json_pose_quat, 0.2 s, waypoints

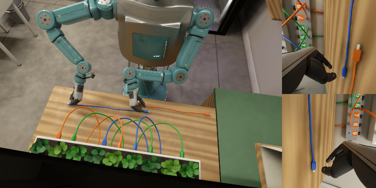R 467 -410 60, 28 -64 -72, 92 38 1, 7, tips 15 31 124, 15 63 125, 7 43 74. L 449 11 59, 16 68 -72, -98 21 -2, 7, tips 15 -31 124, 15 -63 126, 6 -43 74. Base. Camera 806 19 975, -44 -3 -90, -14 99 3
{"right": {"position": [0.467, -0.410, 0.060], "rotation": [0.316, 0.516, 0.770, -0.203], "gripper": 0.007, "thumb": [0.015, 0.031, 0.124], "index": [0.015, 0.063, 0.125], "middle": [0.007, 0.043, 0.074]}, "left": {"position": [0.449, 0.011, 0.059], "rotation": [0.296, -0.587, 0.718, 0.230], "gripper": 0.007, "thumb": [0.015, -0.031, 0.124], "index": [0.015, -0.063, 0.126], "middle": [0.006, -0.043, 0.074]}, "base": [0.000, 0.000, 0.000]}

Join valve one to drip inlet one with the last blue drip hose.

{"right": {"position": [0.468, -0.409, 0.049], "rotation": [0.324, 0.529, 0.753, -0.220], "middle": [0.007, 0.043, 0.073]}, "left": {"position": [0.448, 0.010, 0.049], "rotation": [0.296, -0.586, 0.718, 0.230], "index": [0.015, -0.063, 0.125], "middle": [0.006, -0.043, 0.073]}}
